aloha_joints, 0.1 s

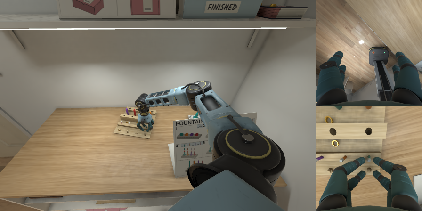R joints 75 52 -103 72 -91 63 -12, 518 -363 48, 0 0 -100, -83 -55 0, 17, tips 18 -16 131, 19 17 131, -19 16 131, -19 -17 131. L joints 116 43 -101 87 -71 98 -46, 509 214 386, 0 0 -100, 0 -100 0, 112, tips 19 66 131, 19 -66 131, -19 -66 131, -19 66 131. Torso joints 773. Base. Head -46 41. Camera 113 -61 681, 52 -54 -66, -72 -70 0
[2.030, 0.744, -1.757, 1.512, -1.244, 1.718, -0.810, 1.00, 0.019, 0.066, 0.131, 0.019, -0.066, 0.131, -0.019, -0.066, 0.131, -0.019, 0.066, 0.131, 1.310, 0.907, -1.801, 1.252, -1.593, 1.107, -0.214, 0.15, 0.018, -0.016, 0.131, 0.019, 0.017, 0.131, -0.019, 0.016, 0.131, -0.019, -0.017, 0.131, 0.773, 0.000, 0.000, 0.000, -0.799, 0.721]

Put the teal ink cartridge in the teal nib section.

[2.030, 0.744, -1.757, 1.512, -1.244, 1.718, -0.810, 1.00, 0.019, 0.066, 0.131, 0.019, -0.066, 0.131, -0.019, -0.066, 0.131, -0.019, 0.066, 0.131, 1.305, 0.904, -1.801, 1.247, -1.595, 1.100, -0.215, 0.15, 0.019, -0.017, 0.131, 0.019, 0.016, 0.131, -0.019, 0.016, 0.131, -0.019, -0.016, 0.131, 0.773, 0.000, 0.000, 0.000, -0.797, 0.721]
